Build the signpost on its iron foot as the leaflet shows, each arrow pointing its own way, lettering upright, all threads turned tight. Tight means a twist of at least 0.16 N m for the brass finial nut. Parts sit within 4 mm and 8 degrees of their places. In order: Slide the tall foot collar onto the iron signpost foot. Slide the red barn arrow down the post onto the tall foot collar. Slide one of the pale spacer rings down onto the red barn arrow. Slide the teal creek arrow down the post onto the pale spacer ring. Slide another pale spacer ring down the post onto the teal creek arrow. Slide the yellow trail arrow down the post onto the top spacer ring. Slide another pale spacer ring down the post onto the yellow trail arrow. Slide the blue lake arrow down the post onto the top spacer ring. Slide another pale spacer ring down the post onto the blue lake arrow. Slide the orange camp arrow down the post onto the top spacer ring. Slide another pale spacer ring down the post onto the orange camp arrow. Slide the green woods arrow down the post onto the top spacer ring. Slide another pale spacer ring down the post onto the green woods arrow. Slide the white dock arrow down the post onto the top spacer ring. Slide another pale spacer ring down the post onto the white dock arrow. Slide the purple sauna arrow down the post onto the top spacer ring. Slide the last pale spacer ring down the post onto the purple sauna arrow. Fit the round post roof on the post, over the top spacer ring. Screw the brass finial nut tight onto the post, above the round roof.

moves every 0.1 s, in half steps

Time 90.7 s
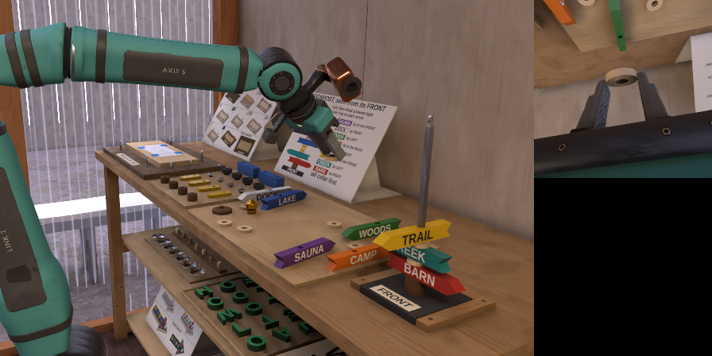C515 R538563536556574536447499585035

R566396379499536499500
R568398375499536499500
R569402373499536499500
R571406369498538499500
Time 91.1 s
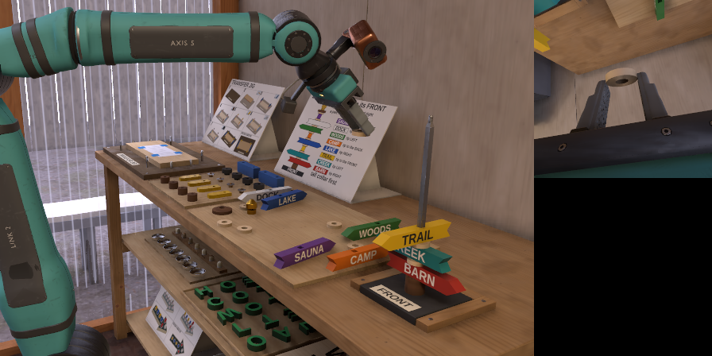C515 R549547516562574524464500593035

R570412368498536499500
R572420365498532499500
R572430366498524499500
R567450375498516499500
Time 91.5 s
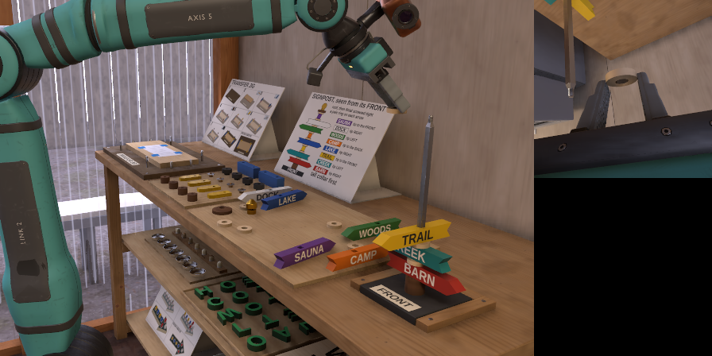C515 R561533494566574512482500598035

R557474392
R541490420
R524498456
R508498482
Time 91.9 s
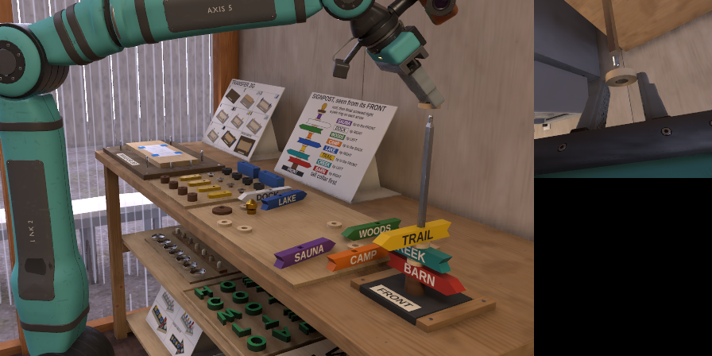C515 R569530479566574510485500599035

hold
hold
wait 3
R497498503
hold
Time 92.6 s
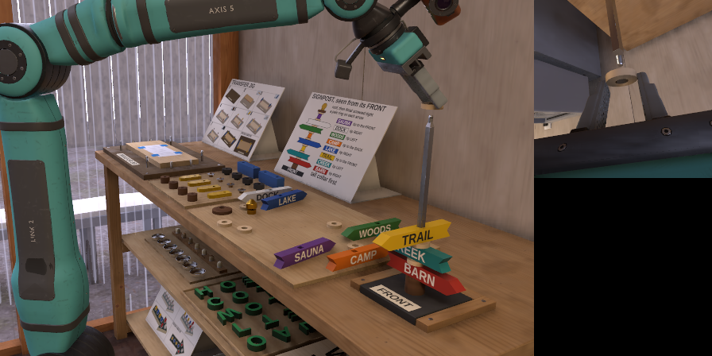C515 R569530479566574509486500599035

hold
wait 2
R496506500
R497516501
R497526501
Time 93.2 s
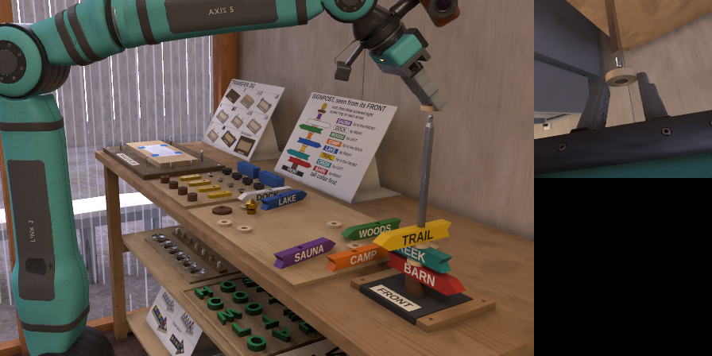C515 R569531479566574509486500599035

R497532501
R497538501
R496544500
R497550501
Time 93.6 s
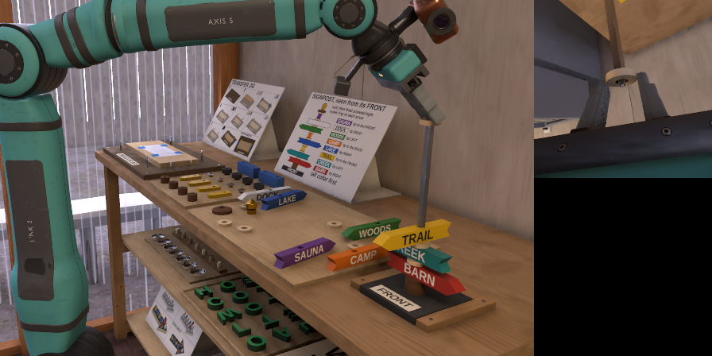C515 R569537479566574509486500599035

R496558500502500501500
R497566501
R496576500
R497582501
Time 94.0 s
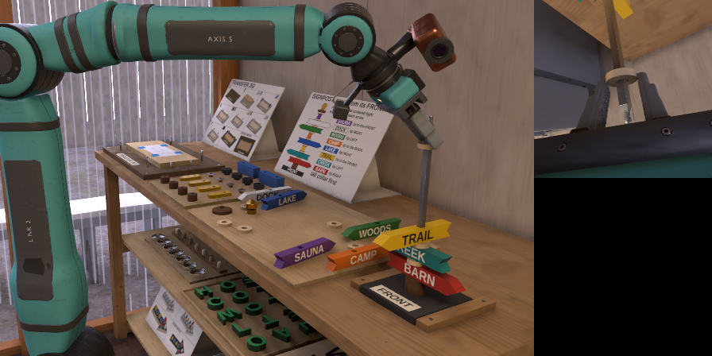C515 R569548479566574510486500599035

R496590500
R496596500
R496602500
R497604501
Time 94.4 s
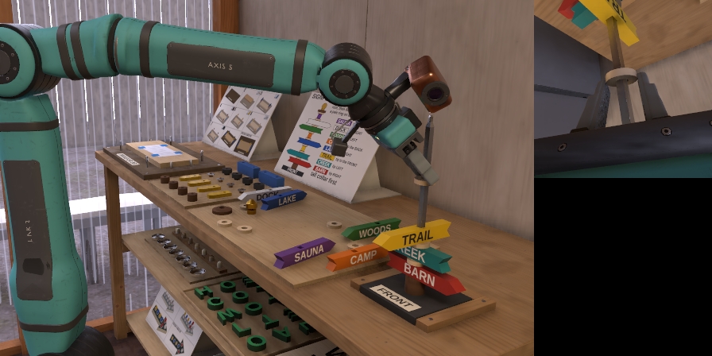C515 R569564479566574510486499599035

R497600501
R497584501
R496564500
R496538498
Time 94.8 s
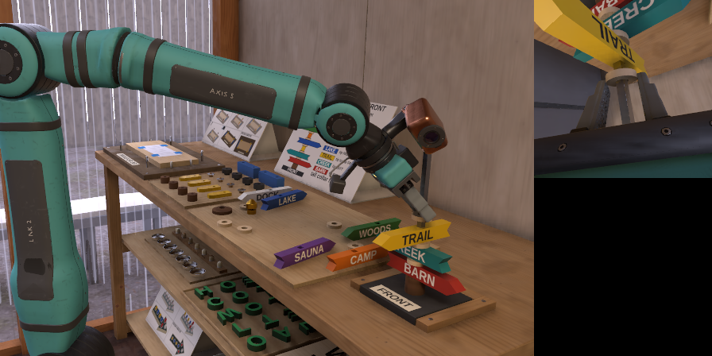C515 R569580479566574510486500599035

hold
hold
hold
R497498501500500500523
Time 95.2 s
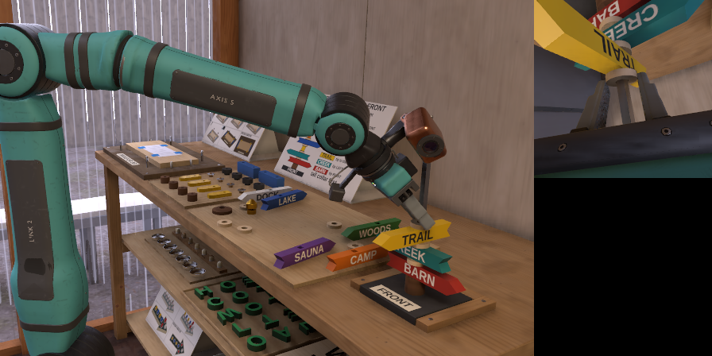C515 R569582479566574510485500599035

hold
hold
hold
R493494501
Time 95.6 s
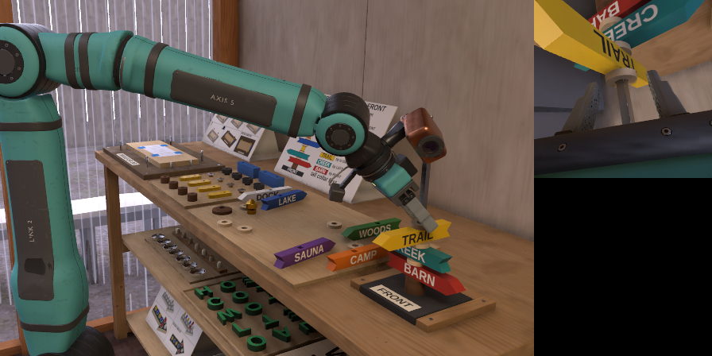C515 R569582479566574510486499599058

R469480510498500499500
R439466523
R407460551498498499500
R387468577499494502500
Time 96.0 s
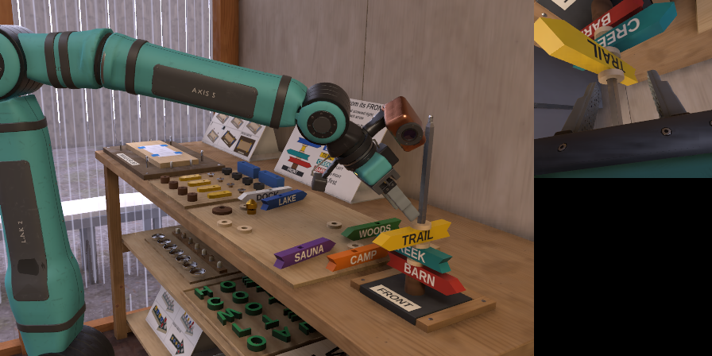C515 R560578484566574510485500599058

R382486601500490504500
R383498616499484506500
R388508627499478506500
R393512632498474508500
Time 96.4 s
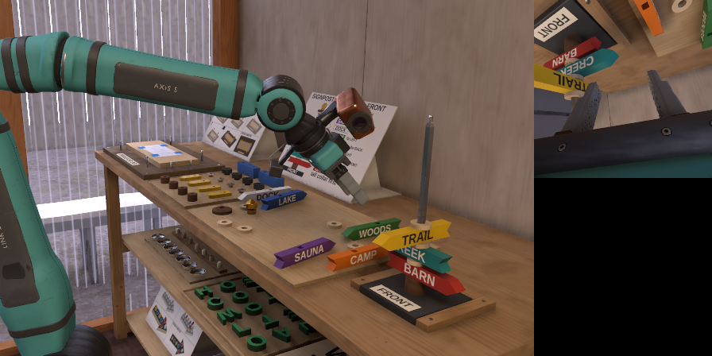C515 R541577503563576515476501597058

R399516635500472509500
R404520638498472511495
R410524642498472511500
R414526645498470510495
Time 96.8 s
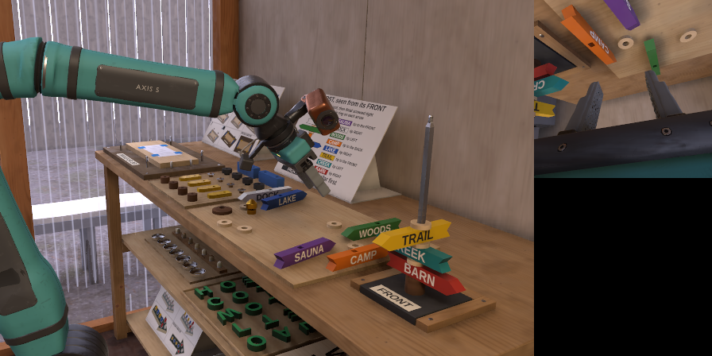C515 R525581526557579522462501593048

R419528647498470509500
R425530648498470509500
R429532649498472509500
R434534652497472509500
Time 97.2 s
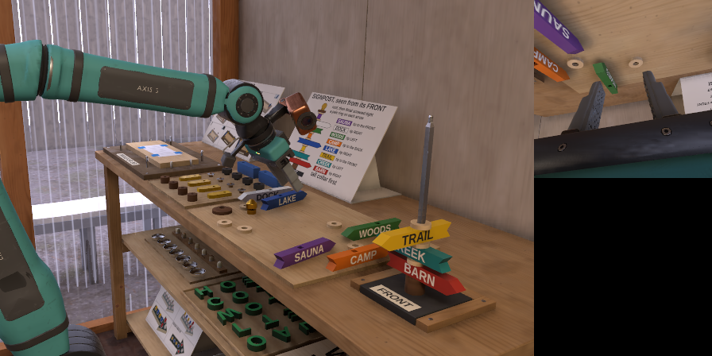C515 R513586550549582528448502585048

R439538655498472510500
R444540656498470510500
R450542656497472510500
R457546655497474507500
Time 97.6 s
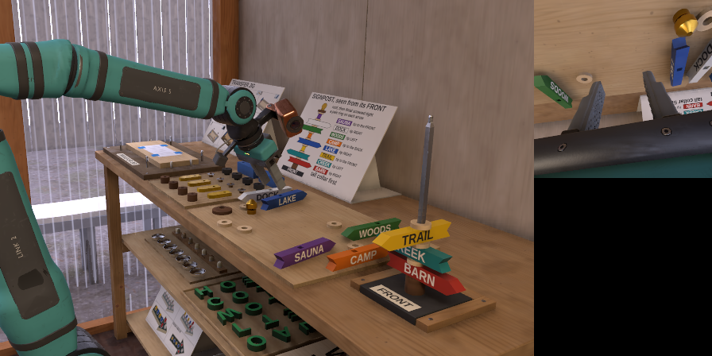C515 R504593575540585533435501576048

R465550650497480507500
R474556642500486504500
R486558619499492503500
R498556589
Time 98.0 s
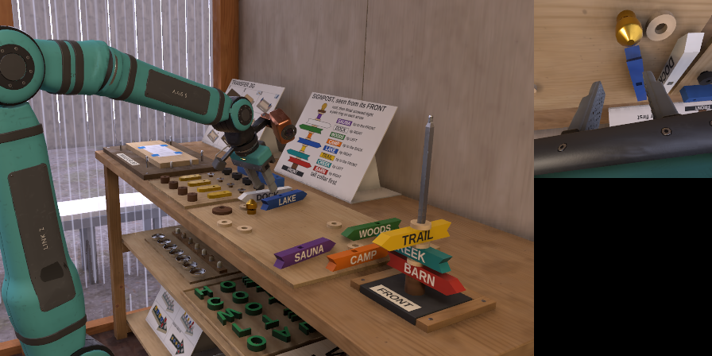C515 R501602597536587534430501571048

R500540551
R502520523
hold
hold
hold
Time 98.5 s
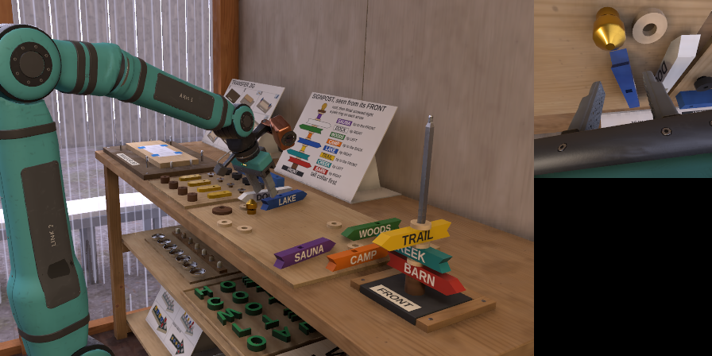C515 R501606602536587535430501571048

hold
hold
R499498498
R500498496
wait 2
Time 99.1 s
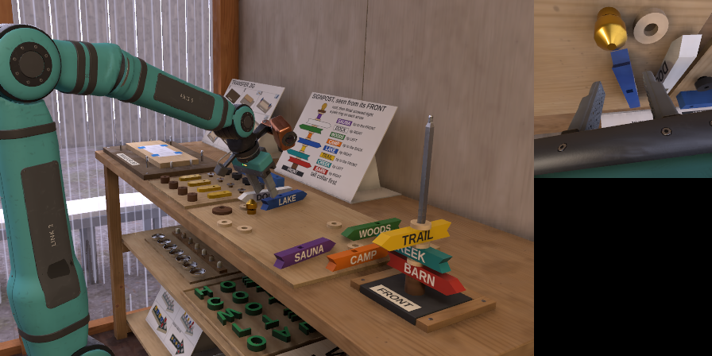C515 R501606602536587535430501571048

hold
hold
R508516507
R517534516500498500500
R521548521
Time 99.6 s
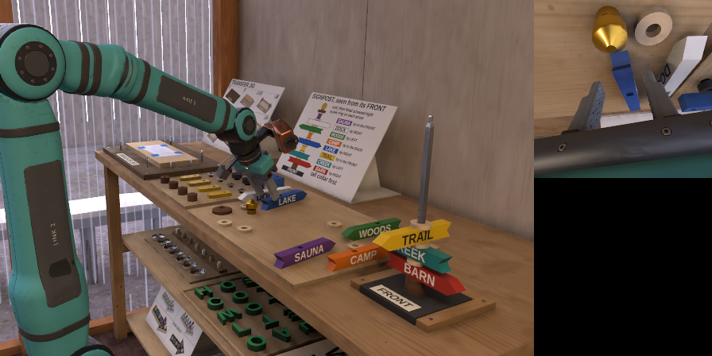C515 R503609603535587535429501571048

R518544520
R510526511
R504510505
hold
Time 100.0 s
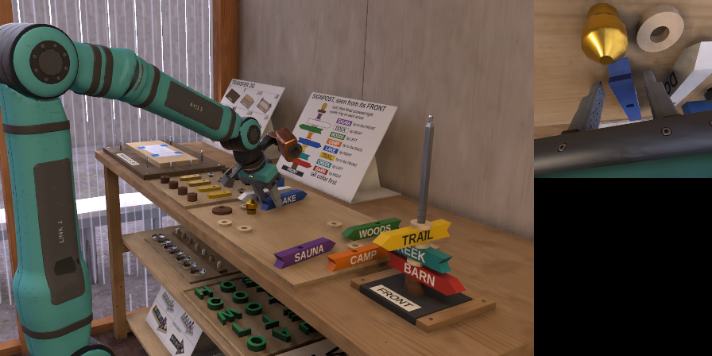C515 R505614605535587535429501570048

hold
R499498498502500499460
R499498498500500500460
R499498498500500500460
R499498498500500500478
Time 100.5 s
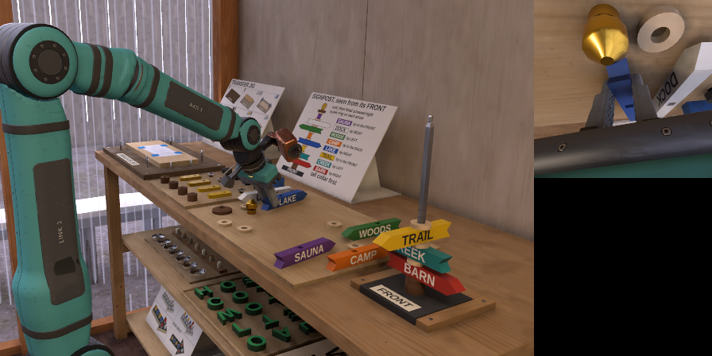C515 R505614605535587535429501570021

hold
hold
R501482497
R506456493
R518422483500502500500
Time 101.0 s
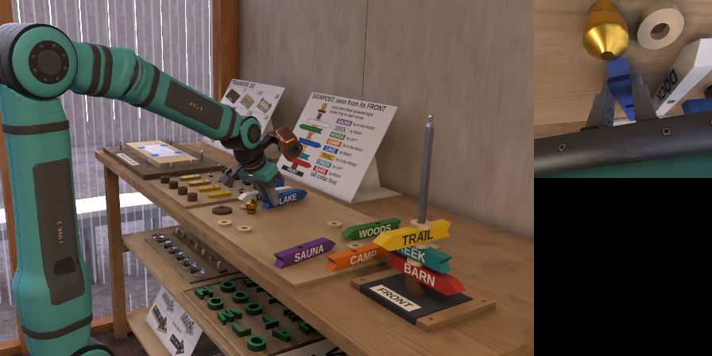C515 R505613605535587535429500570021

R535392466500506500500
R553376447500514500500
R566374429500526500500
R573380418500538500500
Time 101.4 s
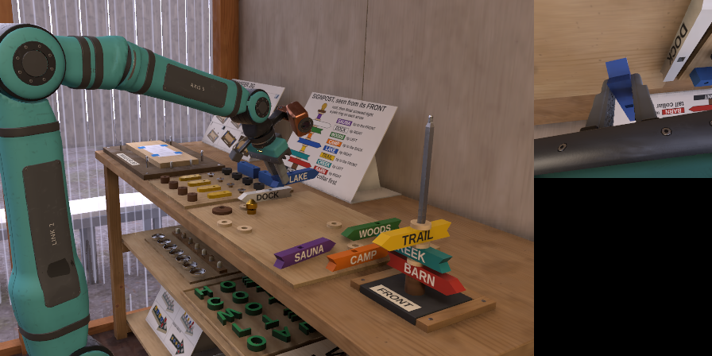C515 R512594598537587533433500575021

R573386412500550500500
R572394406499558498500
R569400402499564498500
R569404398499566498500
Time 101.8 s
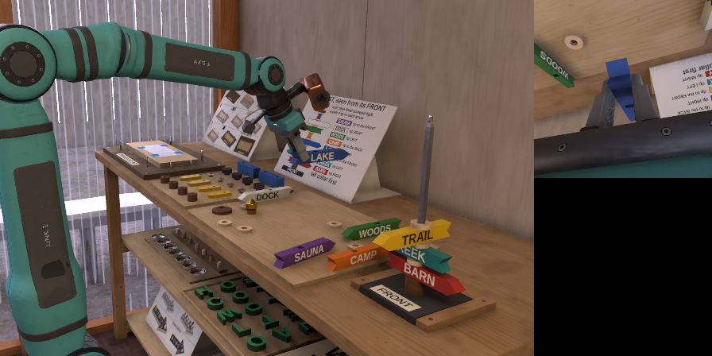C515 R523578585544587523454499589021

R566406396499566499500
R565408393498566499500
R563412388497566500500
R560414384498566499500
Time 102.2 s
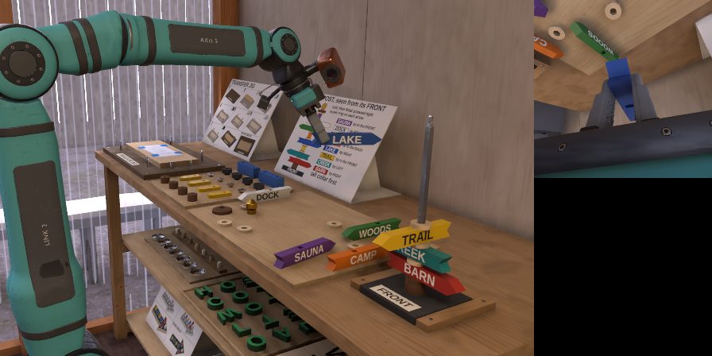C515 R535562566549587504494499600021

R557416381498566499500
R552418378498566499500
R550420377498564500500
R546424376496564499500
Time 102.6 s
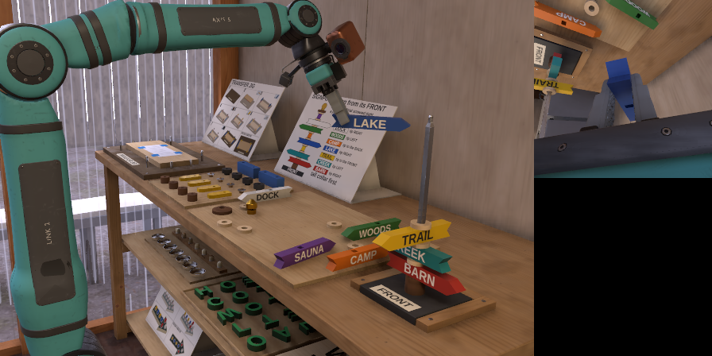C515 R543550549548587488526499596021

R544426373496566500500
R541430369496566500500
R540434368498566500500
R537438363498562498500
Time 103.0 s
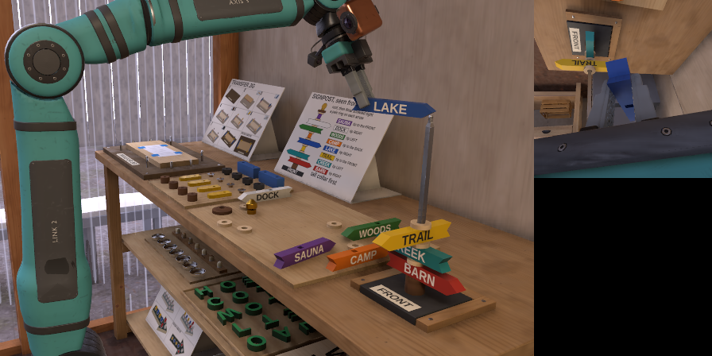C515 R552537526538587469563500578021

R536444358497558499500
R536452353497550499500
R538466352498538501500
R537484365498526501500
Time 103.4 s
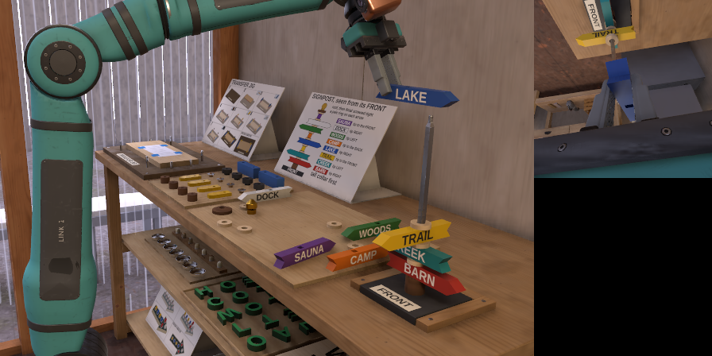C515 R558529502528587460583500556021

R534502384
R526510418
hold
R505504483
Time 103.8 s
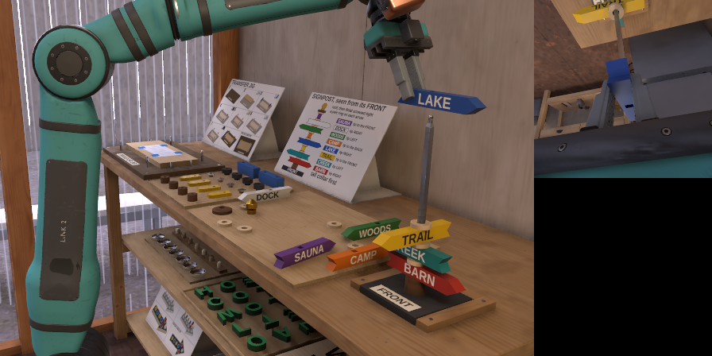C515 R563529487525587458586500551021

hold
R497500500499500498500
R497498500
R497498500
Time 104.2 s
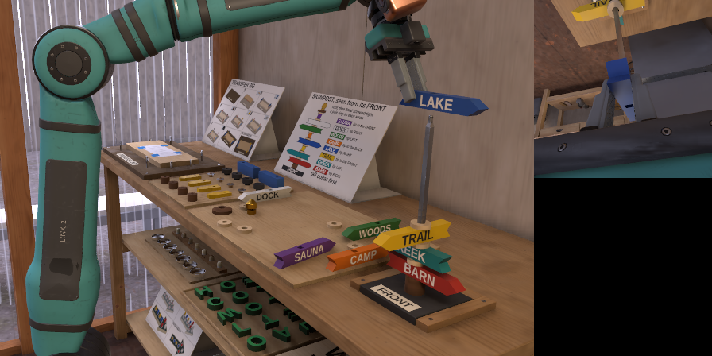C515 R563530486525587457586500551021

R498506501500502497500
R498516501
R497526503
R496532501
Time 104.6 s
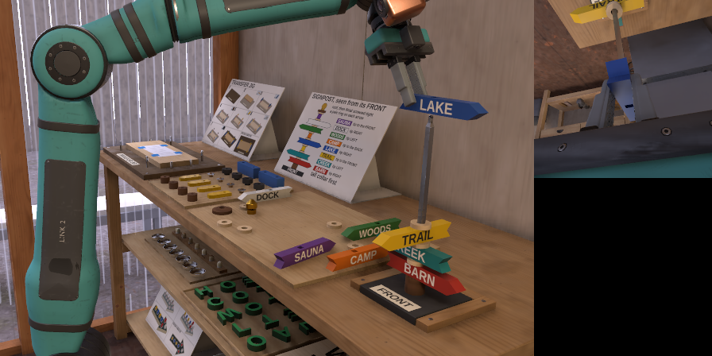C515 R563532486526587457586499551021

R496536501
R497540500
R497548500
R497556500
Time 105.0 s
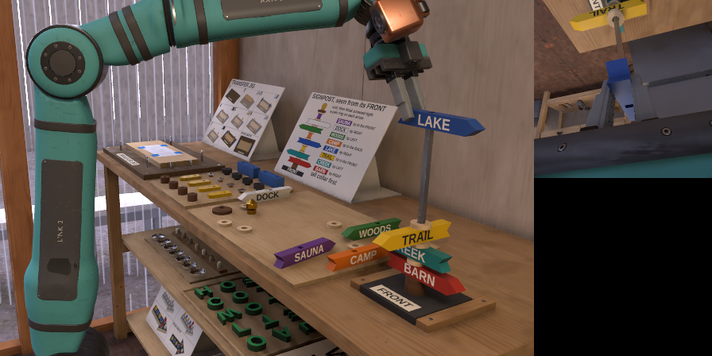C515 R563539486526587457586499551021

R499566498
R497572500
R497580500
R497586500
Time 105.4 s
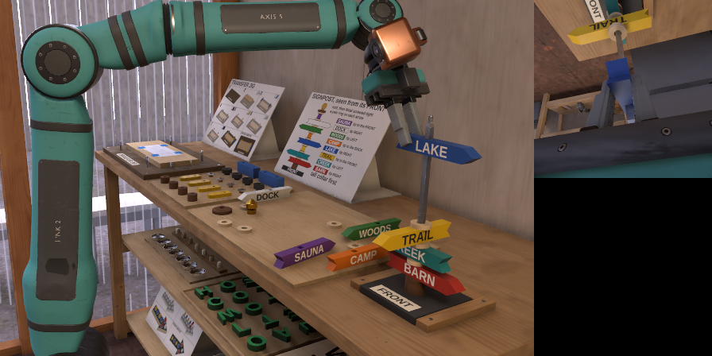C515 R563551486526587457586499551021

R496594498
R499598498
R499600498
R499598498
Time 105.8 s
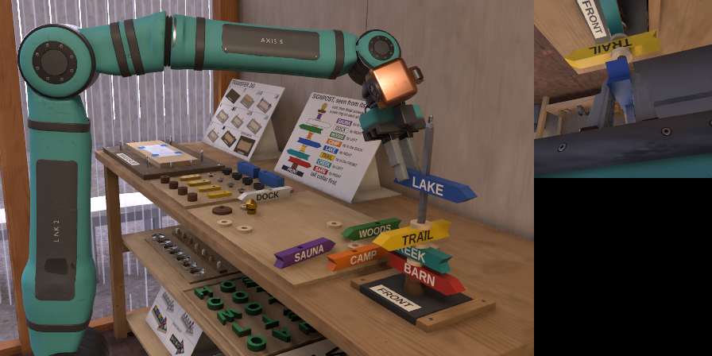C515 R563567486526587457586500551021

R499582498
R496564498
R497536500
hold
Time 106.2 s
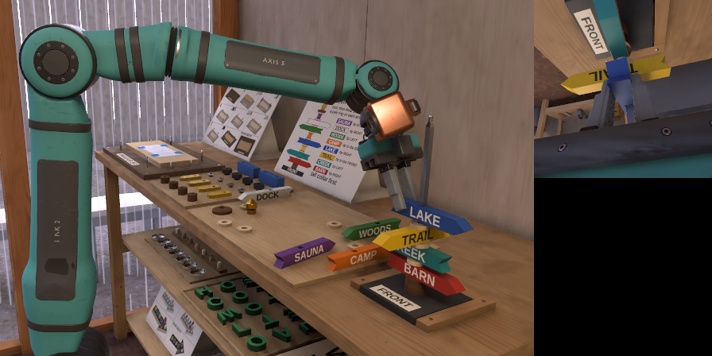C515 R563579486526587457586499551021

R499502498
hold
hold
R499498498500500500523
hold
